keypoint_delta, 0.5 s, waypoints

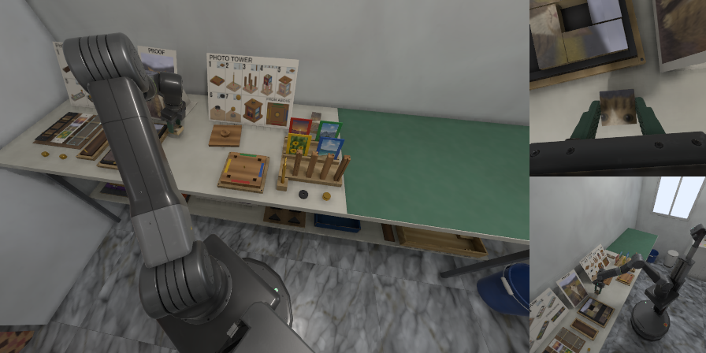R -414 585 717, -33 94 10, 30 0 95, 48. Camera 646, 0 81 59, 100 0 0

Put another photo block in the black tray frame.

R421456481511505554556505503
